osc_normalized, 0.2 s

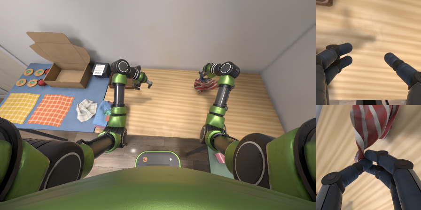R 638 -309 168, 25 6 -97, -77 -59 -24, 0, tips 0 -2 143, 12 3 146, -12 -1 144. L 566 95 172, 17 -10 -98, -3 -100 9, 51, tips 0 34 146, 12 -33 146, -12 -33 147. Base. Head 0 63. Camera 97 -1 829, 45 0 -89, 0 -100 0

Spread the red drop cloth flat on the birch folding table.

[-0.005, 0.054, 0.202, 0.006, -0.091, 0.095, 1.00, 0.000, 0.000, 0.000, 0.000, 0.000, 0.000, 0.000, 0.000, 0.000, 0.000, 0.000, 0.000, 0.000, 0.000, 0.000, 0.19, 0.000, 0.000, 0.000, 0.000, 0.000, 0.000, 0.000, 0.000, 0.000, 0.000, 0.000, 0.000, 0.000, 0.000]
